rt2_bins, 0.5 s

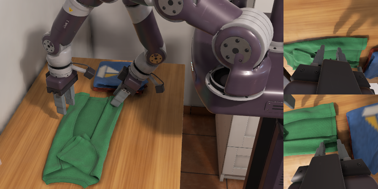R 382 -92 822, 55 -2 -83, -1 -100 1, 40. L 524 14 859, 1 0 -100, -27 -96 0, 40. Base. Camera 196 883 1555, 9 -80 -59, -99 -11 0

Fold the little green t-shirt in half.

0 128 129 124 128 128 128 147 128 128 128 128 128 128 148 128 128 128
